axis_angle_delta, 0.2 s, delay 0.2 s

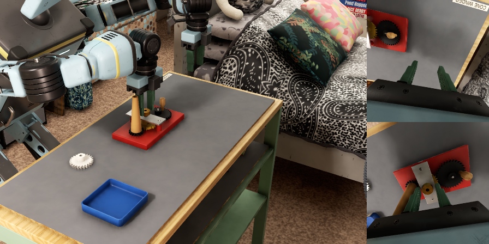R 519 25 888, 0 0 -100, 11 99 0, 36. L 566 248 960, -1 0 -100, 3 100 0, 51. Base. Camera 1229 -1043 1592, -41 76 -50, 87 49 2

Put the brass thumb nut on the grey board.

right position: 0.0 0.0 0.0; rotation: 0.00 0.00 -1.00 51.3
left position: 0.0 0.0 0.0
base: 0.0 0.0 0.0
